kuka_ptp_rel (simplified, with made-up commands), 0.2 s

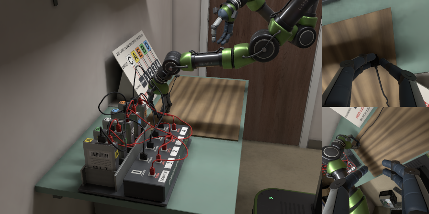R joints -25 0 131 25 -74 155, 472 29 314, 27 27 -92, -52 -77 -38, 31, tips 0 -25 145, 12 23 146, -12 24 146. L joints 0 27 55 12 -45 156, 683 212 38, -2 6 -100, 95 -30 -4, 13, tips 0 17 145, 12 -8 145, -12 -17 146. Torso joints 777. Base. Camera 323 1493 690, 24 -87 -43, -97 -26 -2

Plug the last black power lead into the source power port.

R: PTP_REL {A1 0.02, A2 0.04, A3 -0.09, A4 0.03, A5 0.02, A6 -0.02}
R: GRIP(31.9)
L: PTP_REL {A1 0.00, A2 -0.43, A3 2.46, A4 -0.38, A5 -2.01, A6 0.56}
L: GRIP(0.0)
L: SET_thumb({thumb_x 0.0, thumb_y -3.5, thumb_z -1.3})
L: SET_index({index_x 0.0, index_y 2.9, index_z -2.2})
L: SET_middle({middle_x 0.0, middle_y 3.0, middle_z -0.8})
